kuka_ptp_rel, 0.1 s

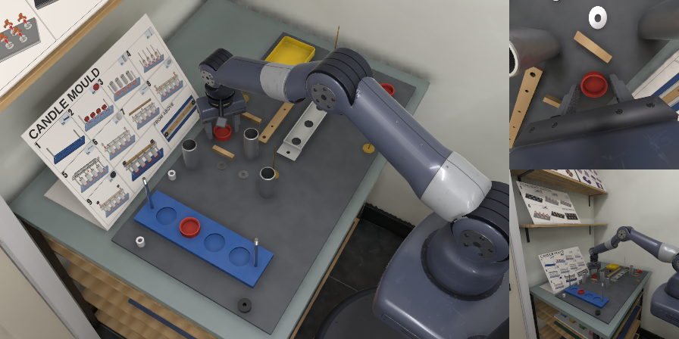R joints 1 75 38 0 66 31, 703 -11 28, 0 0 -100, 52 85 0, 59. Torso joints 588. Base. Camera 102 642 1166, 34 -44 -83, -79 -62 1

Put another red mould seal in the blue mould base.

GRIP(30.5)
